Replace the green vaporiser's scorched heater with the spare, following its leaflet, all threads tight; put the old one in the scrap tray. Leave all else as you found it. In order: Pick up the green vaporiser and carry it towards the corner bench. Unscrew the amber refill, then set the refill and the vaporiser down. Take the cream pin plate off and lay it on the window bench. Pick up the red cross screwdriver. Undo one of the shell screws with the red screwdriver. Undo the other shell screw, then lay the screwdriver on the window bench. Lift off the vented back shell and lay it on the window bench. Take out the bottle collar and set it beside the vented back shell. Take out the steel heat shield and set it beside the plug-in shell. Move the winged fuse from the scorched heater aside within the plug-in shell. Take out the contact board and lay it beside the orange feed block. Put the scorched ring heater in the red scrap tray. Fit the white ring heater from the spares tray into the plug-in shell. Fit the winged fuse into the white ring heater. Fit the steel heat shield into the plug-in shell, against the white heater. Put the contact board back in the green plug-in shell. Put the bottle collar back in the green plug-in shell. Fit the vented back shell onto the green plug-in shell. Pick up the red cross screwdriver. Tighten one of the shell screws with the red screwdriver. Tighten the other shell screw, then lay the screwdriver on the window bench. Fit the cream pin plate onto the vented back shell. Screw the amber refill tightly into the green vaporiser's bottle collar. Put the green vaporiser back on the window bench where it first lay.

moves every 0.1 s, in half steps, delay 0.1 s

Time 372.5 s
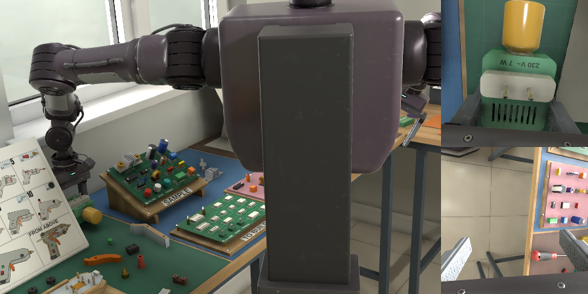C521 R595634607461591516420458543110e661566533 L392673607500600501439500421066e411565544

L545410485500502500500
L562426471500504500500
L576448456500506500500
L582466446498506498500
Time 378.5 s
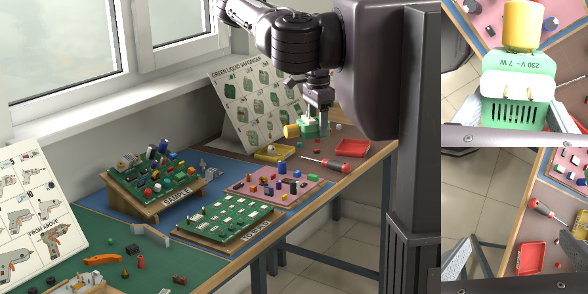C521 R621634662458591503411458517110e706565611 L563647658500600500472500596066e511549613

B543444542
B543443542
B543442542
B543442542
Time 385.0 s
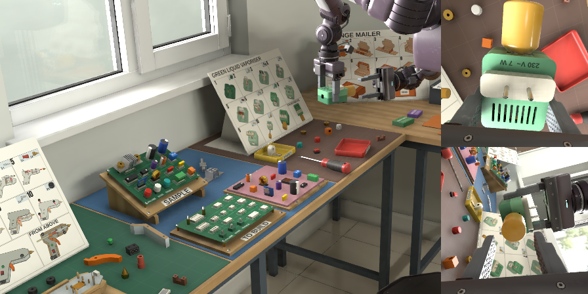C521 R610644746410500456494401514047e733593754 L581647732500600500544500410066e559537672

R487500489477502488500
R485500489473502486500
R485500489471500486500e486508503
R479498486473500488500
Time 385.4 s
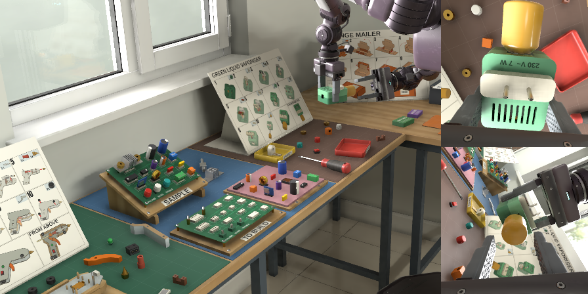C521 R607644744410500457484407533047e732595754 L581647732500600500544500410066e559537672

R475498486477502490500
R469498482486502493500
R465498481
R469498482e478522496
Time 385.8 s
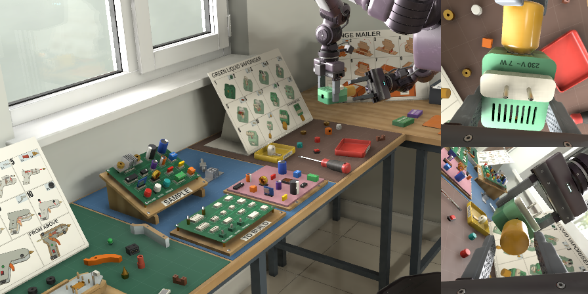C521 R600644741409500458480412544047e728598754 L581647732500600500544500410066e559537672

R477500486e484520495
Re488512497
hold
R500498498
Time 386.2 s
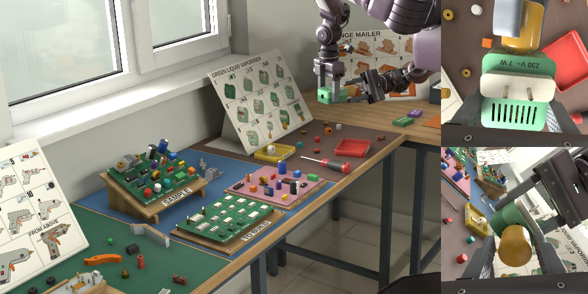C521 R597644739409500458480412543047e726601753 L581647732500600500544500410066e559537672

R500498496500500500460
R498498496500500500460
R498498498500500500460
R500498498
R500498498500500500462
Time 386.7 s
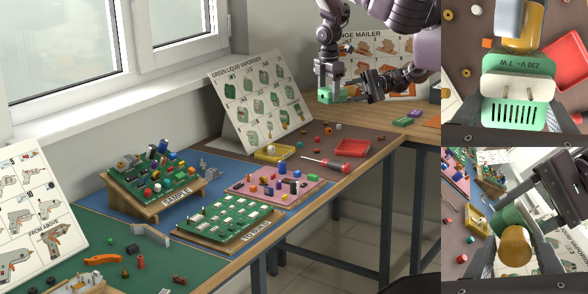C521 R597644739409500458480412544036e726601753 L581647732500600500544500410066e559537672

hold
R500498496
hold
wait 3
R500500498543500519500
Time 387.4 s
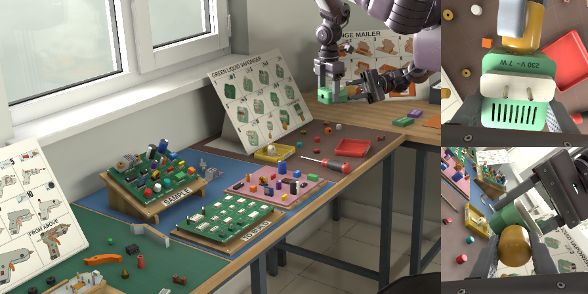C521 R597644739409500458480412544036e726601753 L581647732500600500544500410066e559537672

R500500498585498539500
R500500498599498544500
R500498498597500545500e487482517 L500496496
R500498498597500545500
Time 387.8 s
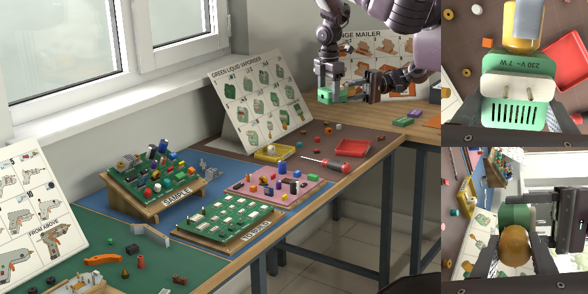C521 R597644739409500457507401486036e725599755 L581647732500600500544500410066e559537672

R500500498599500546500
R502500498599500546500
R502500496597500543500
R500498496597500543500e483482515
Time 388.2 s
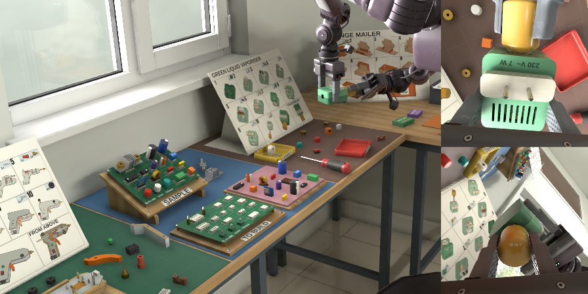C521 R597644739409500458538454420036e723595758 L581647732500600500544500410066e559537672

R500500498597500545500
R500500498597500545500
R500500496599500544500
R500498496599500544500e479482514
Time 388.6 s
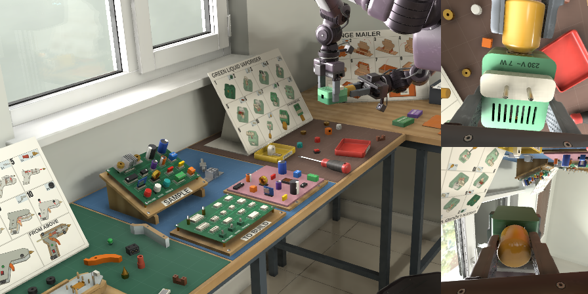C521 R597644739410500457540535415036e720591760 L581647732500600500544500410066e559537672

R502500498597500545500
R500500498597500545500
R500500498597502543500
R500500498599502544500e479484510
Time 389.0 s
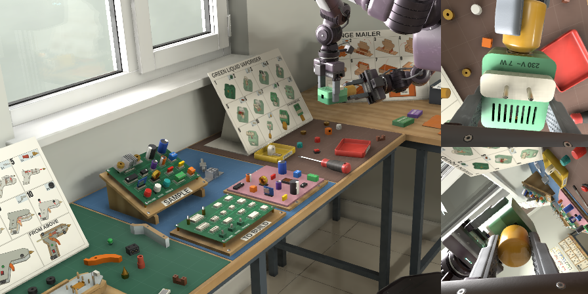C521 R597644739409500458516592465035e716588763 L581647732500600500544500410066e559537672

R500500498599500546500
R500500498597500543500
R500500498597500543500
R500500498599500546500
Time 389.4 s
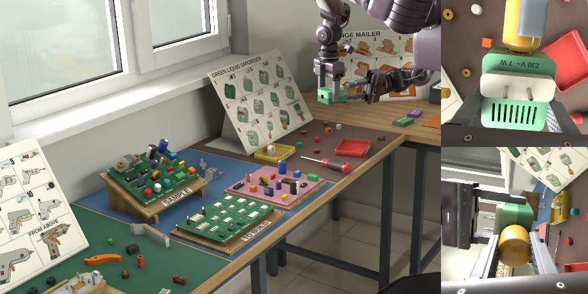C521 R597644739409500457482590539035e712585765 L581647732500600500544500410066e559537672

R500500498599500546500e492496503
R500500498597500543500
R502498496597500545500e500502500
R502498498599500546500
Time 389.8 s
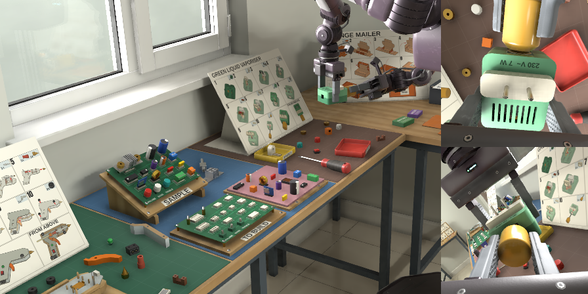C521 R597644739410500457459529586035e711584765 L581647732500600500544500410066e559537672

R500500498597500545500e498502500
R500500498597500545500e504508496
R500500498591500541512
R500500498556500524500
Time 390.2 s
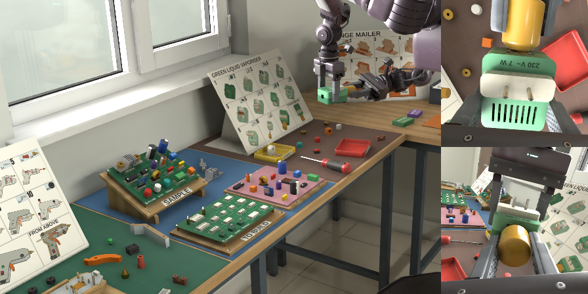C521 R598644739410500457461459583035e711585765 L581647732500600500544500410066e559537672

R500500498519500509500
hold
R500496496
hold
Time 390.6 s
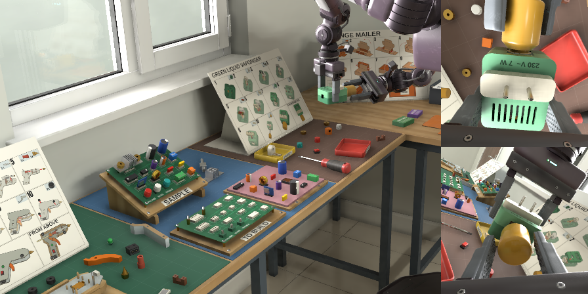C521 R598644740410500457465443575047e710584765 L581647732500600500544500410066e559537672

R500498496
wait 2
R500498496459500479500
R500498496417500460500
R500498498405500455500
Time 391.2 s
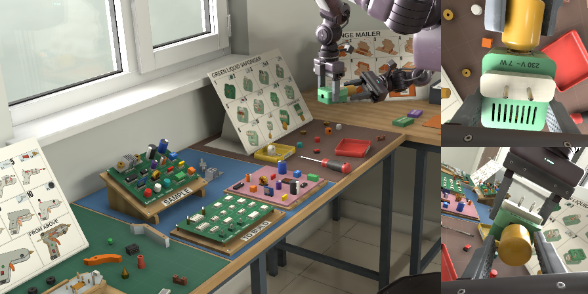C521 R598644739410500457460466585047e713585765 L581647732500600500544500410066e559537672

R500498498403500455500
R500498498403502455500
R500498498403502455500
R500498498403500455500e509512493
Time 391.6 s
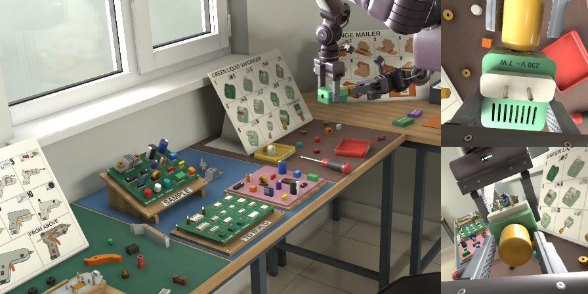C521 R598644739409500458463546581047e718589762 L581647732500600500544500410066e559537672

R500498498403500455500
R500498498403500455500
R500500496403500455500
R500498498405500455500
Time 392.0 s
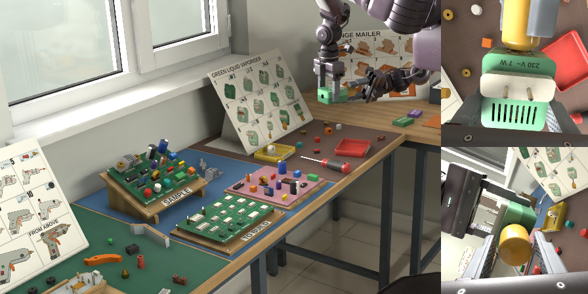C521 R598644739410500457489597523047e721592760 L581647732500600500544500410066e559537672

R500498498403500455500e507512492
R500498496403502455500
R500498496405500455500
R500500498403500455500
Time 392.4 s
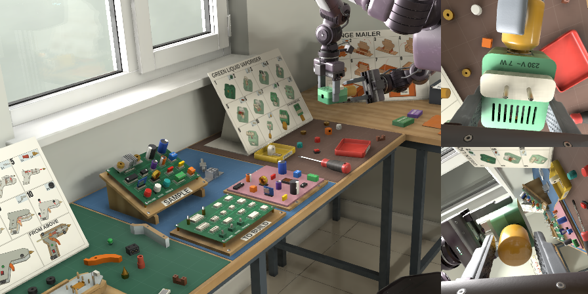C521 R598644739409500458523584451047e723595758 L581647732500600500544500410066e559537672

R500500498403500455500
R500498498403500455500
R500498498403500455500e503512490
R500498496403500455500
